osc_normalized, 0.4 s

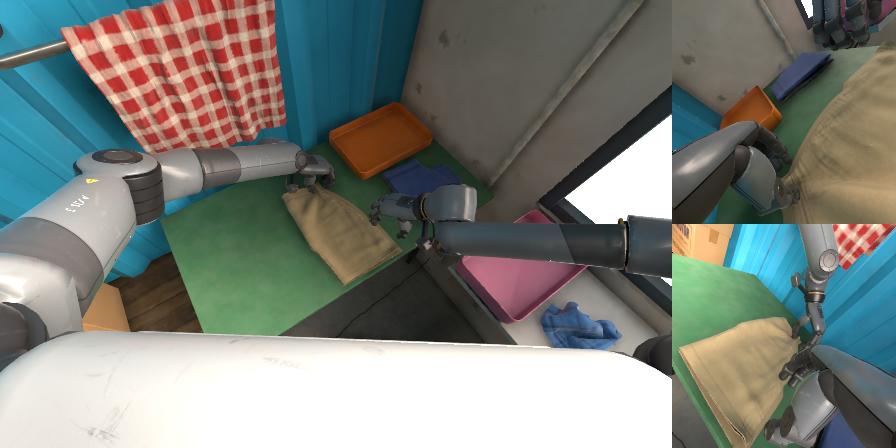R 461 -122 81, -1 1 -100, 61 80 0, 56, tips 17 11 123, 27 83 125, 6 83 125, -16 83 121. L 627 69 22, 3 -2 -100, -50 86 -3, 29, tips 17 -23 124, 26 -69 125, 6 -69 125, -15 -70 121. Base. Head 2 62. Camera 114 2 741, 47 2 -88, 4 -100 0

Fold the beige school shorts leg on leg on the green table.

[0.000, 0.000, 0.000, 0.000, 0.000, 0.000, -0.16, 0.000, 0.000, 0.000, 0.000, 0.000, 0.000, 0.000, 0.000, 0.000, 0.000, 0.000, 0.000, -0.006, 0.003, 0.103, 0.004, -0.011, -0.001, 0.36, -0.006, -0.009, -0.003, 0.000, 0.000, 0.000, 0.000, 0.000, 0.000, 0.000, 0.000, 0.000, 0.000, 0.000, 0.000, 0.000, 0.000]
